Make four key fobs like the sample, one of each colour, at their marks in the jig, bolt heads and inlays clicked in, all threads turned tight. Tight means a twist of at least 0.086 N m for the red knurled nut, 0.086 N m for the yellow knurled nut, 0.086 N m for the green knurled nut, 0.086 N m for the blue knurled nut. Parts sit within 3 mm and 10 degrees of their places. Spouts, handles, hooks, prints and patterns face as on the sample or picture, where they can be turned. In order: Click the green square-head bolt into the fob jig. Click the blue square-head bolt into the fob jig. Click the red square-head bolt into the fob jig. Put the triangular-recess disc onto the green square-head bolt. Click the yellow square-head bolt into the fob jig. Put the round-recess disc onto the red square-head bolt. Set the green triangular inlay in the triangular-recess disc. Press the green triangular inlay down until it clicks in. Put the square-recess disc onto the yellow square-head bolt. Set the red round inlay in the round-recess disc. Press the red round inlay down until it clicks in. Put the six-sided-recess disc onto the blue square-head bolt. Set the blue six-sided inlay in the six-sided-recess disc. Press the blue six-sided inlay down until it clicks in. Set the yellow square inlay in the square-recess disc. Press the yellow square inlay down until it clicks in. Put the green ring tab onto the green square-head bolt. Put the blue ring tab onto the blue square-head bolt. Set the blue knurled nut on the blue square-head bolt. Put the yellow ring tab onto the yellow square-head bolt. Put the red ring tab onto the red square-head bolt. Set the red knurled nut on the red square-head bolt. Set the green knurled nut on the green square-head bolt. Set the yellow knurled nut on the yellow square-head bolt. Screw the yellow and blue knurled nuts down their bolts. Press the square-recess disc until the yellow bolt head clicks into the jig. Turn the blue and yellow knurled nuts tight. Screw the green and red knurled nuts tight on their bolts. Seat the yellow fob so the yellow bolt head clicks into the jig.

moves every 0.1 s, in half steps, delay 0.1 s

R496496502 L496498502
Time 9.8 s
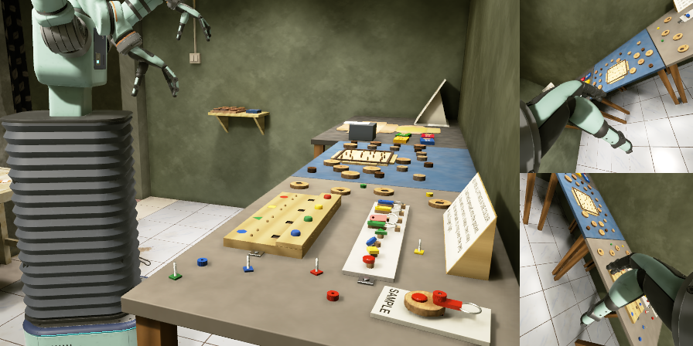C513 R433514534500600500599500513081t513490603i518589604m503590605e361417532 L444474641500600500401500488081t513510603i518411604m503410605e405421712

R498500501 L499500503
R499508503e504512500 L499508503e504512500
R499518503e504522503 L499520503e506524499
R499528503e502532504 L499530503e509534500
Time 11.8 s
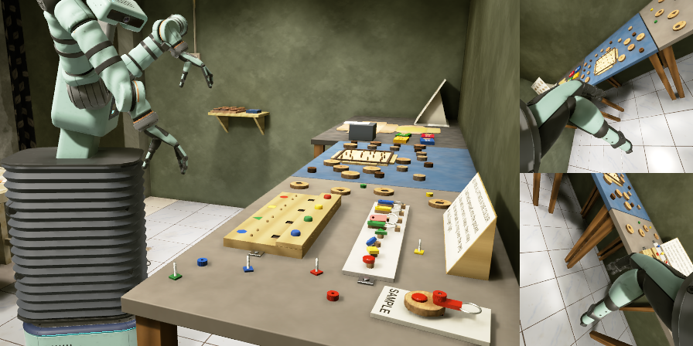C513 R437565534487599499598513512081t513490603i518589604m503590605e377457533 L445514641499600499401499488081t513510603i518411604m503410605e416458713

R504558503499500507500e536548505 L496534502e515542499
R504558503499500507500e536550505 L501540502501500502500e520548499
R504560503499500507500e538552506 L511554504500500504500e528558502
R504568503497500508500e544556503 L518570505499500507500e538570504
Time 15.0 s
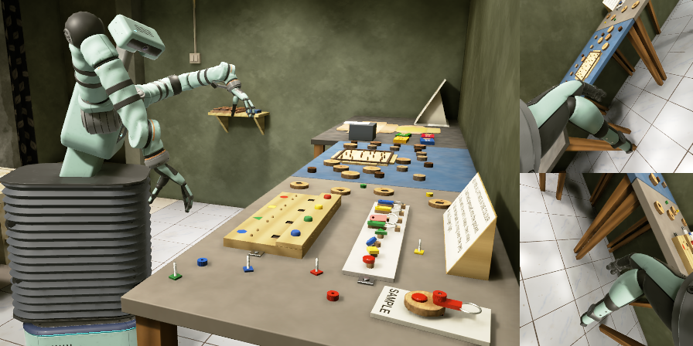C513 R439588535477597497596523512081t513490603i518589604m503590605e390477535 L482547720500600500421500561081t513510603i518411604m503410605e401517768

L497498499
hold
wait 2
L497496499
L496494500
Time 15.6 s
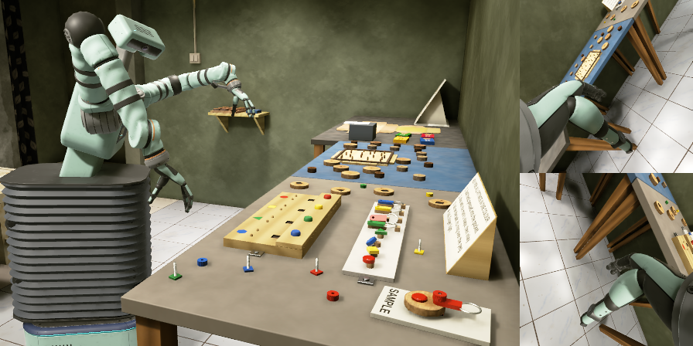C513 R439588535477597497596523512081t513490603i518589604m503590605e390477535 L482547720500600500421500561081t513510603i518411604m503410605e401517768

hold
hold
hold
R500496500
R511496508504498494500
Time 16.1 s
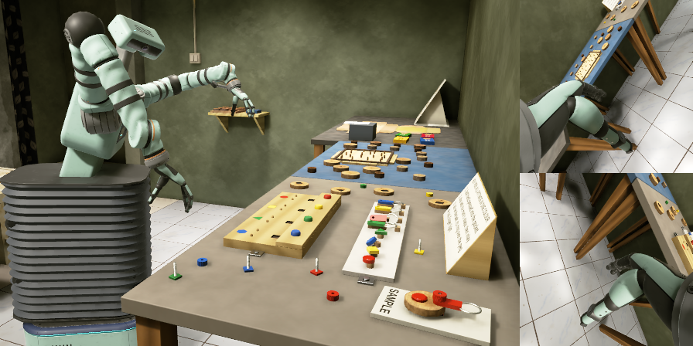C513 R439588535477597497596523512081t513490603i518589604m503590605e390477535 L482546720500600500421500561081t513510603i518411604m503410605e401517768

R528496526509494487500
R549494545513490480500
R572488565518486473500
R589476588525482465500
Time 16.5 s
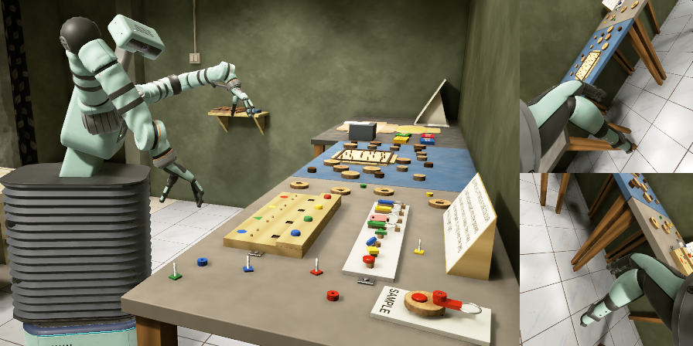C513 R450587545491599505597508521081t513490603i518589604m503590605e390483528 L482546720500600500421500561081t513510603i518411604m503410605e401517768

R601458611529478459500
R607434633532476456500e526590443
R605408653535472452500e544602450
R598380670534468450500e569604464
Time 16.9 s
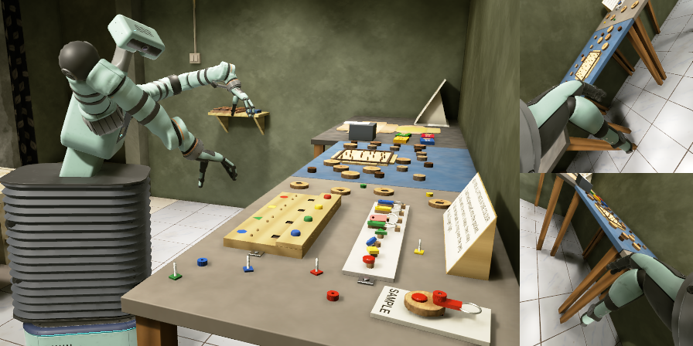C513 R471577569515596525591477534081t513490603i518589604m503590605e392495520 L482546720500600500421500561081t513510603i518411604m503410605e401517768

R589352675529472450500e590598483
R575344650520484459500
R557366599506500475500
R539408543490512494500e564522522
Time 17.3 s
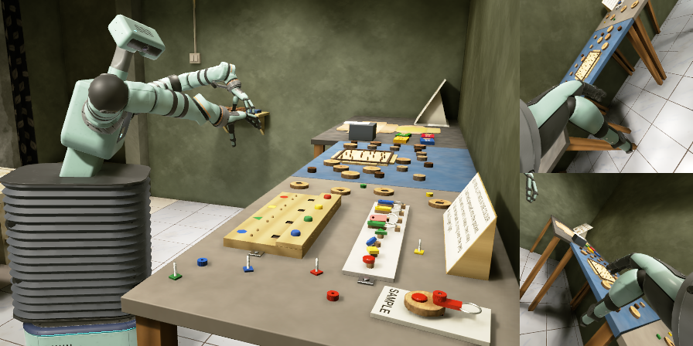C513 R492544604539582543573444540081t513490603i518589604m503590605e413515517 L482547720499600500421500561081t513510603i518411604m503410605e401517768

R520448504479514512500e544512518
R498474483471510523500e533504517
R481486478469504528500e526498516
R467488483470494530500
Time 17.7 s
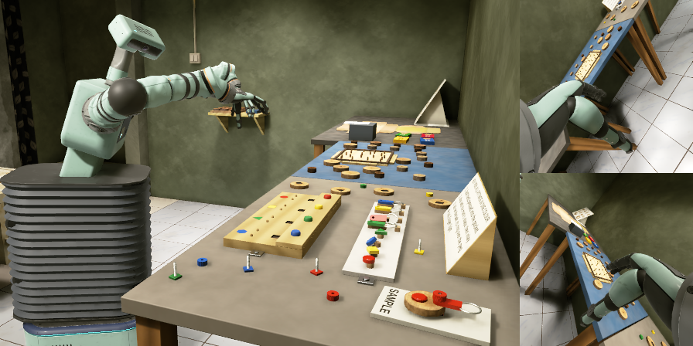C513 R493538602531592526581461543081t513490603i518589604m503590605e418516520 L482546720500600500421500561081t513510603i518411604m503410605e401517769

R456488488470486530500
R452486492473480526500
R453484494477478522500e519500511
R457486494484480517500
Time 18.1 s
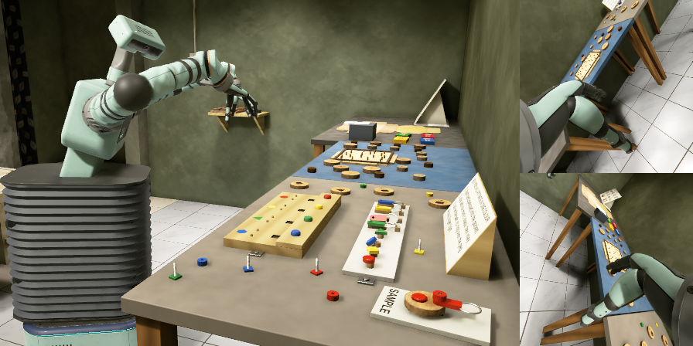C513 R484536599509599508581488558081t513490603i518589604m503590605e421513522 L482546720500600500421500561081t513510603i518411604m503410605e401517769

R467488496488482512500
R479490497493488508500
R488494499495494504500
hold
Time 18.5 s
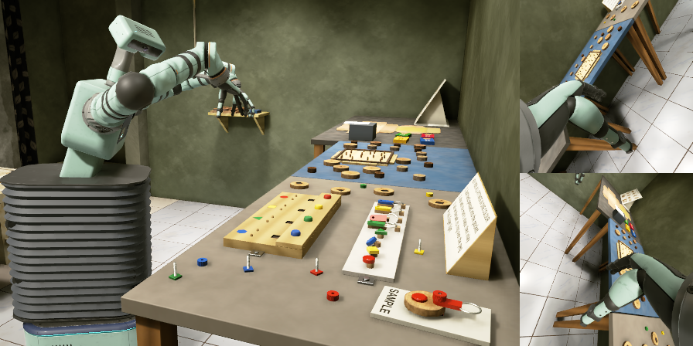C513 R477534598501600500574499567081t513490603i518589604m503590605e422512523 L482546720500600500421500561081t513510603i518411604m503410605e401517769

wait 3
R497496499
R497494499
R496494500
hold
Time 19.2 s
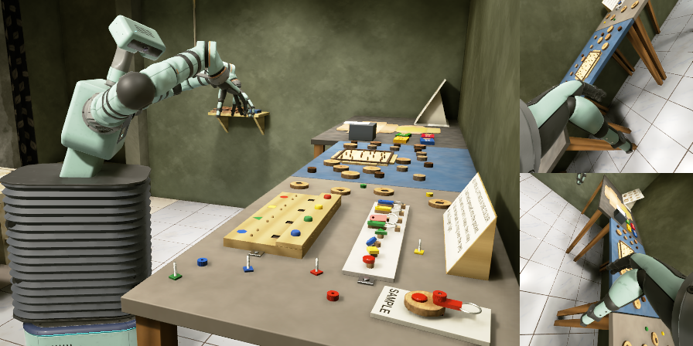C513 R477533598500600500574500567081t513490603i518589604m503590605e423512523 L482546720500600500421500561081t513510603i518411604m503410605e401517769

R497498499
hold
hold
B502497498
B506490494
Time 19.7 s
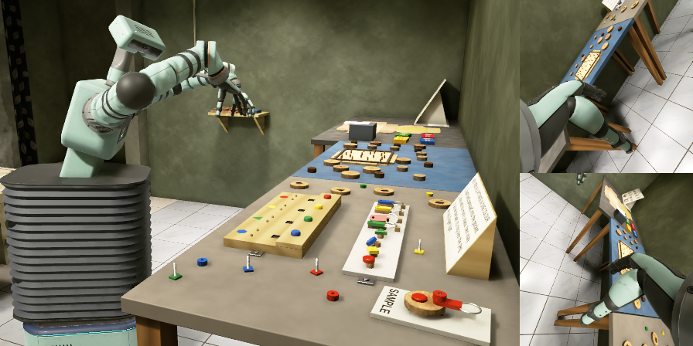C513 R477533598500600500574500567081t513490603i518589604m503590605e423512523 L482546720500600500421500561081t513510603i518411604m503410605e401517769

B510483489
B514477485
B517470482
B521464478
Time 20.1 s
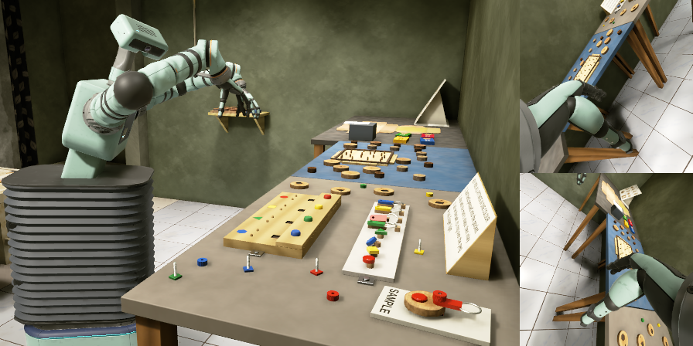C513 R481533586500600500577500564081t513490603i518589604m503590605e424512510 L491547707500600500423500564081t513510603i518411604m503410605e414517756

B524459474
B527454471
B529450469
B531446466
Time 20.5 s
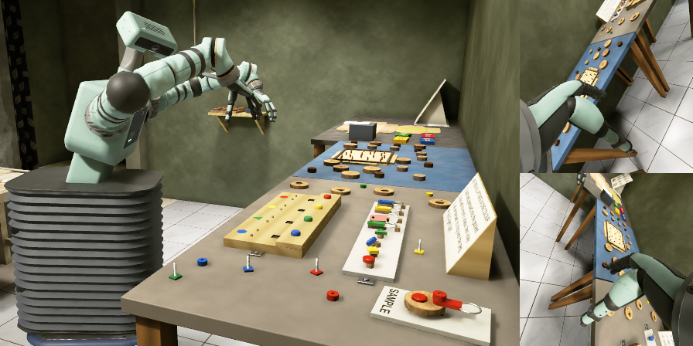C513 R488533562500600499581500559081t513490603i518589604m503590605e426512492 L506547682500600500428500569081t513510603i518411604m503410605e431517738

B532443464
L496496497 B533441463
B534439462
B534439462
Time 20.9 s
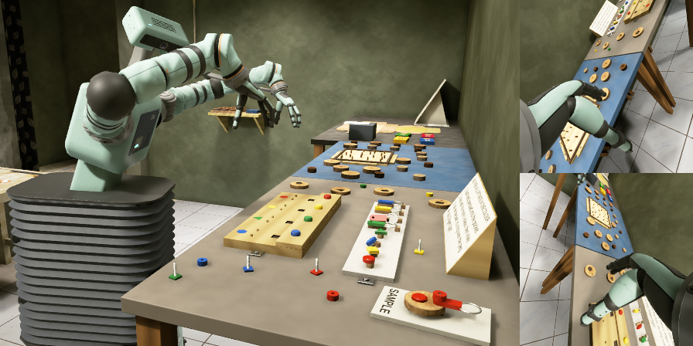C513 R496533517500600500587500548081t513490603i518589604m503590605e426512452 L529547634500600500437500578081t513510603i518411604m503410605e464517695

B534439462
B534441463
B533443464
B531446466
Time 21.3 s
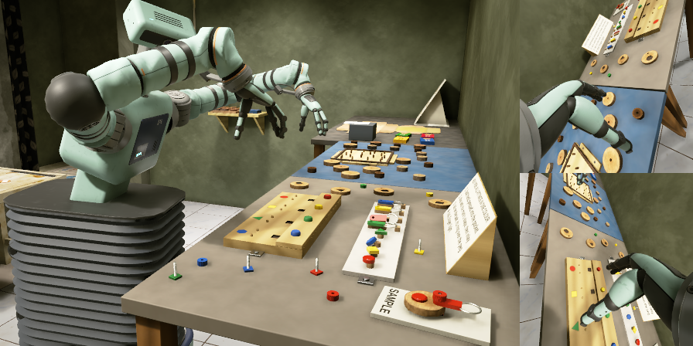C513 R499533475500600500592500538081t513490603i518589604m503590605e421512419 L545547587500600500446500584081t513510603i518411604m503410605e488517657

R497496504500500500500 B529449468
B527453471
B524458474
B521463477
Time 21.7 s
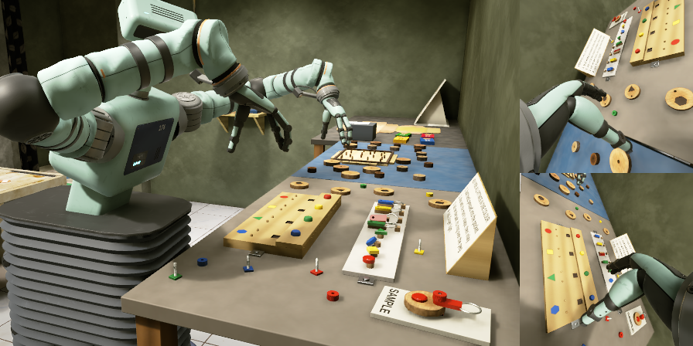C513 R498534444500600500595500530081t513490603i518589604m503590605e417512399 L553547552500600500454499589081t513510603i518411604m503410605e500517631

B518469480
B514476484
R498494505 B510483489
B507489493
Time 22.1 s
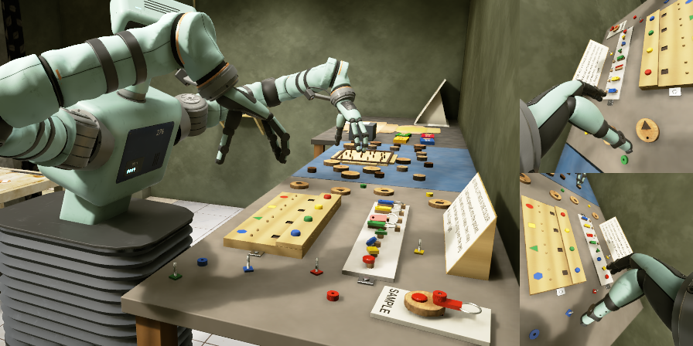C513 R495534421500600500597500524081t513490603i518589604m503590605e411512381 L557547526500600501459499591081t513510603i518411604m503410605e509517608

hold
hold
hold
hold
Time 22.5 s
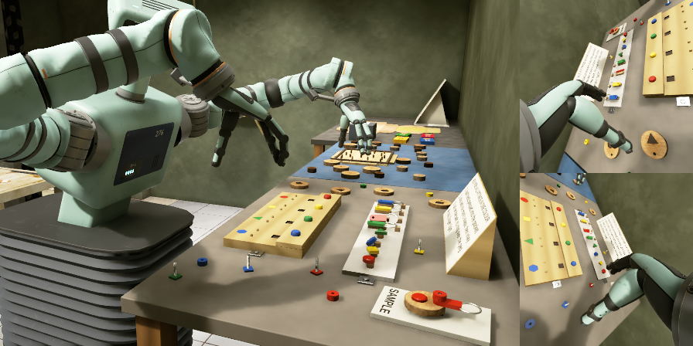C513 R494533417500600500597500523081t513490603i518589604m503590605e410512378 L557547521500600500460500592081t513510603i518411604m503410605e510517603

hold
hold
Rm500499500
Ri498500500m500487500
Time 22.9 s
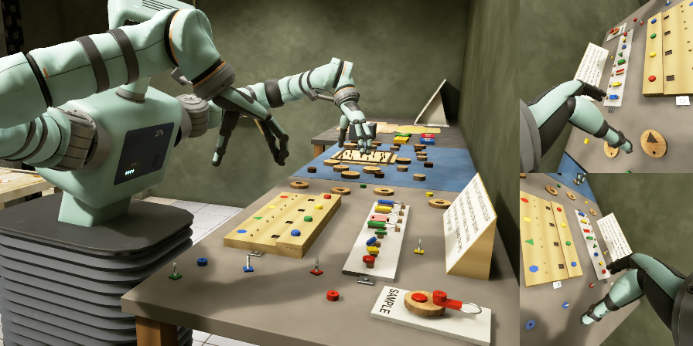C513 R494533417500600500597500523081t513490603i518589604m503590605e410512378 L557547521500600500460500592081t513510603i518411604m503410605e510517603

Ri497500500m500460488
Ri496500500m501454471
Ri497500500m502465461
Rm502484469
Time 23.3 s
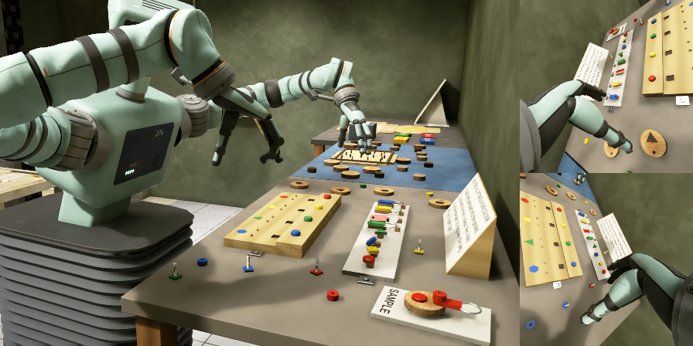C513 R494533418500600500597500523068t513490603i515589604m503552594e410512378 L557547521500600500460500592081t513510603i518411604m503410605e510517603

Ri499500500m501495484
hold
hold
R479496494500496500500t500505501i500495501
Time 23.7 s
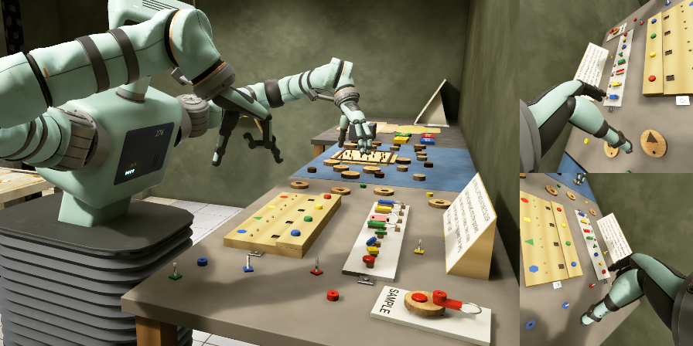C513 R494533418500600500597500523060t513490603i513589604m505537563e410512378 L557547521500600500460500592081t513510603i518411604m503410605e510517603

R458496487500488500500t500509500i500489498
R437498480500476500500t500511495i500489495
R421500474500464500500t500513489i500488488
R412514469500458500500t500512488i500490489
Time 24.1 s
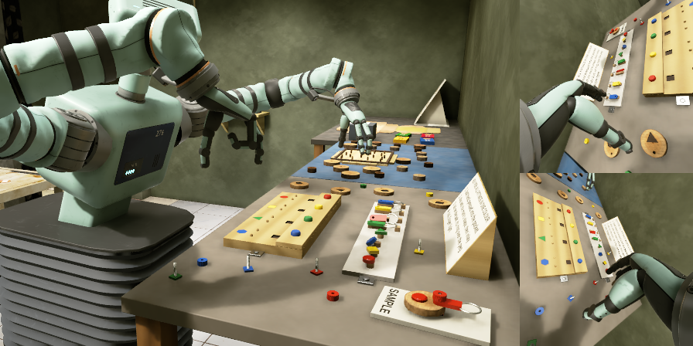C513 R487533415500600500595500532046t513498603i513578603m505536563e400510379 L557547521500600500460500592081t513510603i518411604m503410605e510517603

R415532470501454502500t500511491i500490492
R433556477501452502500t501511495i501490497
R455580484501452502500t501509498i501491499
R476594492499452503500t501510499i501489500
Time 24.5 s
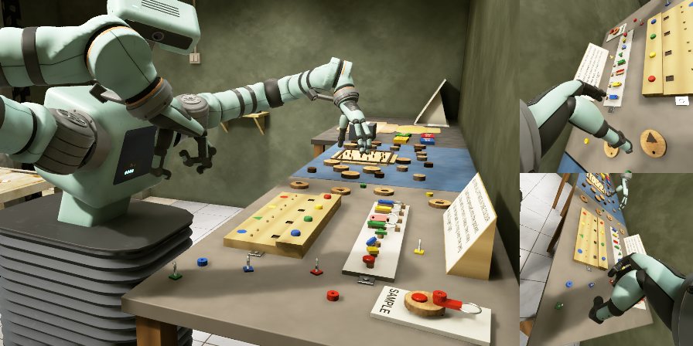C513 R470541409500600500579500562025t513513591i513564592m505536563e380502387 L557546521500600500460500592081t513510603i518411604m503410605e510517603

R490596498498452501500t501509500i501495500
R496588500500458500500i501495500
R496576502500464500500i500499500
R496556502498472501500t499498498i501493497m500500499
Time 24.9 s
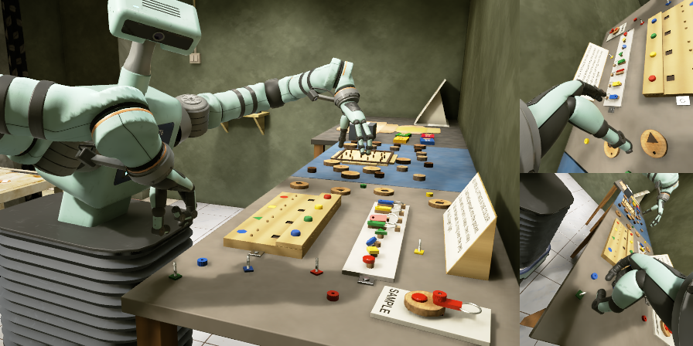C513 R467562408500600500553500585009t515524591i515555592m505536563e385506383 L557547521500600500460500592081t513510603i518411604m503410605e510517603

R498536501498480501500t500496500i500498500m500501500
R498516501t500501500i500500501m500501500
R498504501499498498500t501509497i501493497m500500499
Rt500501500i500501500m500499500
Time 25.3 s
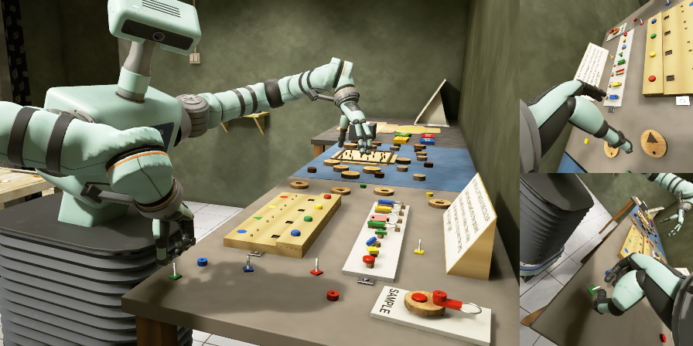C513 R466572408499600500539500592009t514523590i515552591m505537562e390510381 L557547521500600500460500592081t513510603i518411604m503410605e510517603

R498496501500500500500t500502499i500498499
Rt500498502i499504502m500500501
hold
R498498501t500499501
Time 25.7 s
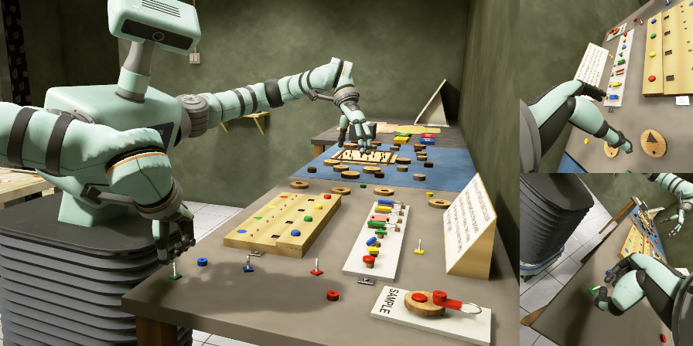C513 R466572408500600500539500592004t515527590i515550590m505536562e390510381 L557547521500600500460500592081t513510603i518411604m503410605e510517603

R498504501
R496510502
R496516502500502500500
R498520501
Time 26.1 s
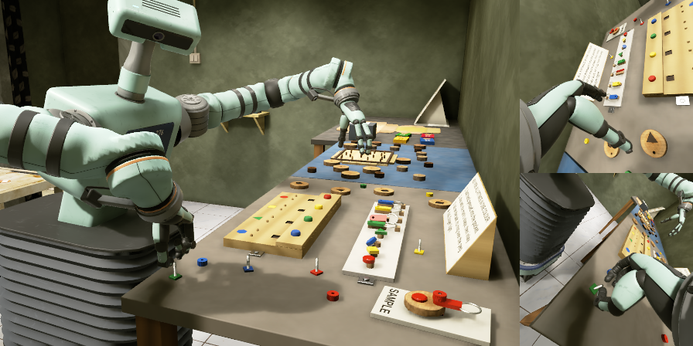C513 R466573408500600500539500592006t515526591i515552591m505537563e390510380 L557547521500600500460500592081t513510603i518411604m503410605e510517603

R498518501
R498512501499500498500
hold
hold
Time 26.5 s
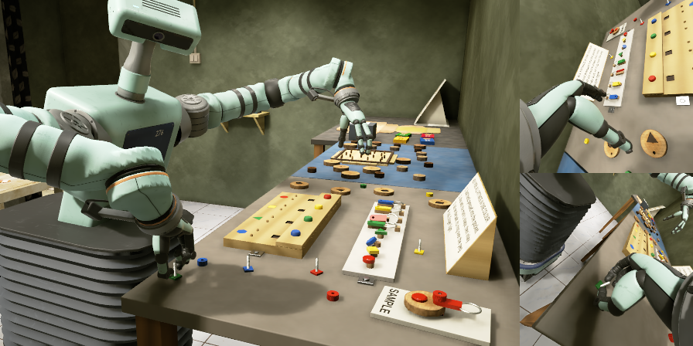C513 R466578408500600500539500592006t515526591i515552591m505537563e390511380 L557547521500600500460500592081t513510603i518411604m503410605e510517603

hold
Rt500506500i501495500
hold
Ri501495500
Rt500503500i500495500
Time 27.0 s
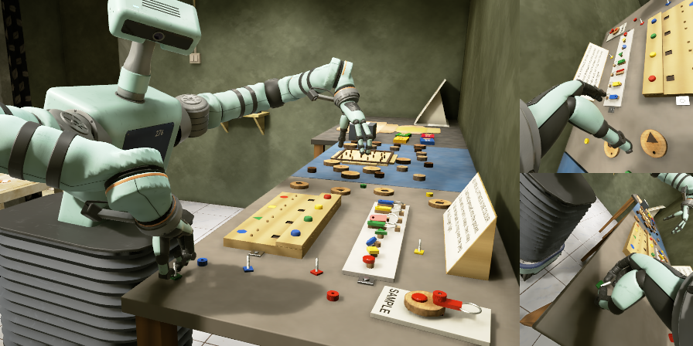C513 R466578408500600500540500592000t515531591i516548592m505537563e390511380 L557547521500600500460500592081t513510603i518411604m503410605e510517603

Rt500502500i500495500
Rt500498500i500499500
R498498501t500501498i500499498m500500499
Rt501504497i501497497m500500497
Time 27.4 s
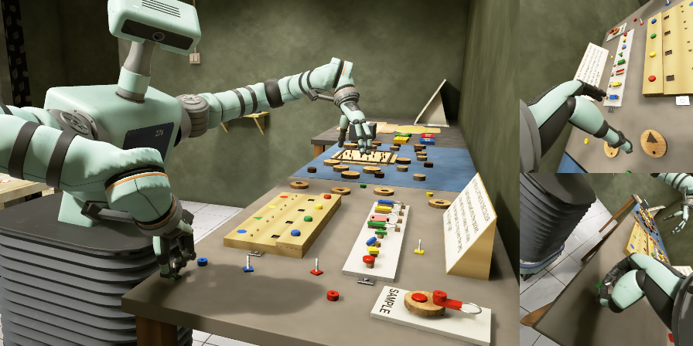C513 R466578408500600500540500592000t515531591i516546592m505537563e390511380 L557547521500600500460500592081t513510603i518411604m503410605e510517603

hold
Ri501496499m500500497
Rm500500497
Rt500502499i500498499
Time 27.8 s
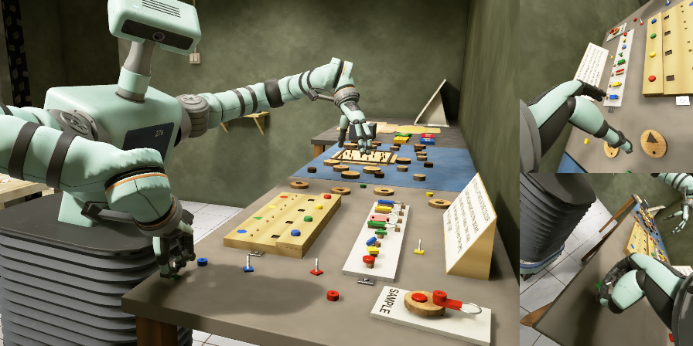C513 R466578408500600500540500592000t515532590i516545591m506537560e390511380 L557547521500600500460500592081t513510603i518411604m503410605e510517603

Rt500501500i500499499m500500497
R499488503
R500470504m500500499
R512458516500498500500m500500501
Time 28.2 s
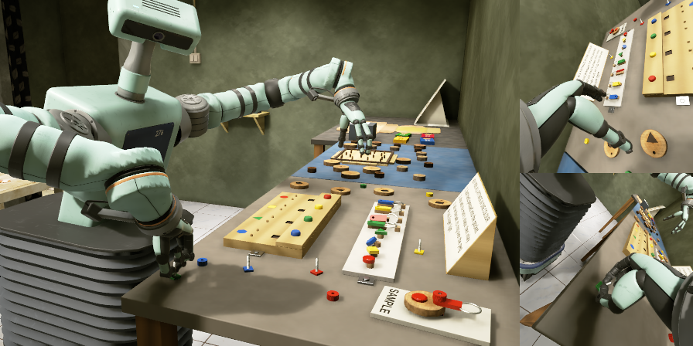C513 R466576408500600500540500592000t515532590i516545591m506537556e390511380 L557547521500600500460500592081t513510603i518411604m503410605e510517603

R530454534500494500500
R546464553500492500500
R558478565500492500500e578536482
R563488570500492500500e594536488
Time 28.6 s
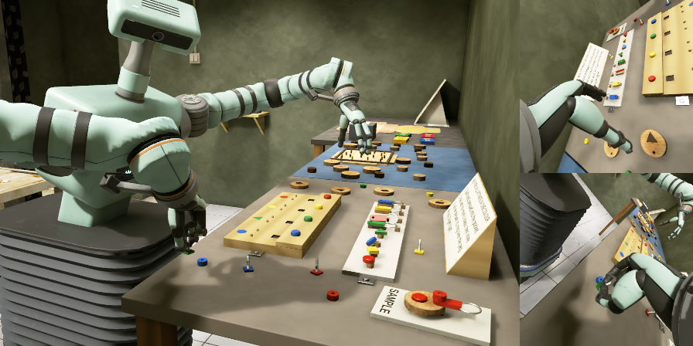C513 R474568417500600499535500594000t515532590i516545591m506537557e401516377 L557547521500600500460500592081t513510603i518411604m503410605e510517603

R564494571502490499500e598534495
R564498573502492499500t500503499i500498499e601538502
R563496574501492497500i500497499m500500499e604530514
R563498574501492497500m500500498
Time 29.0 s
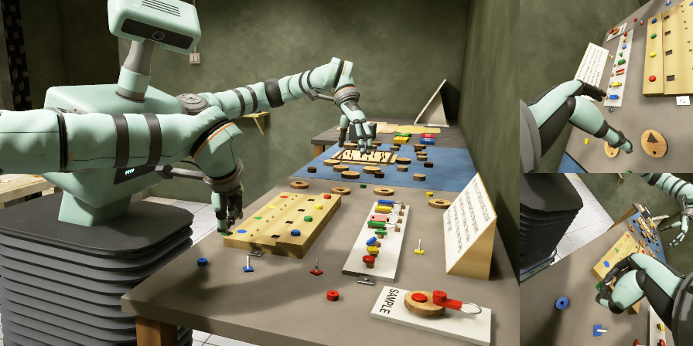C513 R487568430499600500530500595000t515532590i516545591m506537557e417521377 L557546521500600500460500592081t513510603i518411604m503410605e510517603

R564496571499492498500t501503498i501496498
R564500571500492500500t501504498m500500498
R564500573502492499500
R559502567501492497500m500501498
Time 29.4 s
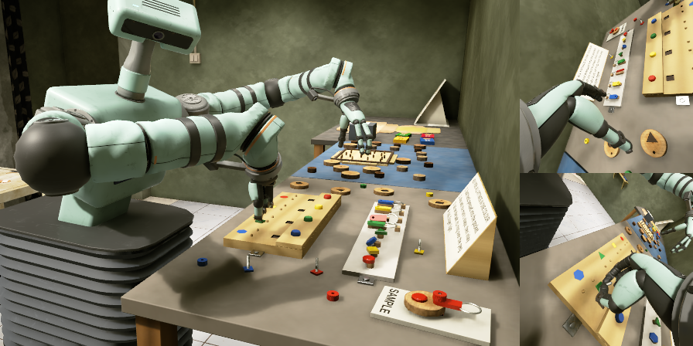C513 R502568446499600500523501597000t515532590i516545591m506537555e438526383 L557547521500600500460500592081t513510603i518411604m503410605e510517603

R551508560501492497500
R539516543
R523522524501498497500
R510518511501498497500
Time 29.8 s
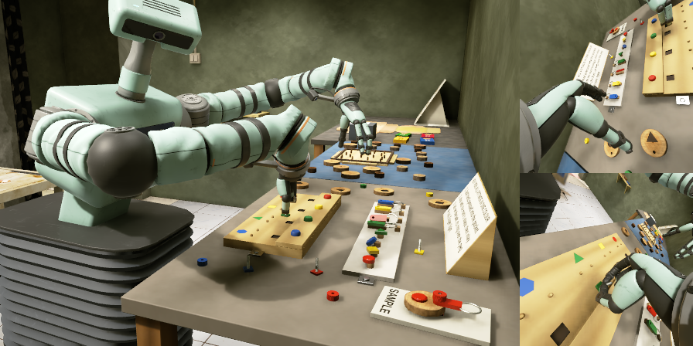C513 R514570459499600500518500598000t515532590i516545591m506538553e454529392 L557547522500600500460500592081t513510603i518411604m503410605e510517603

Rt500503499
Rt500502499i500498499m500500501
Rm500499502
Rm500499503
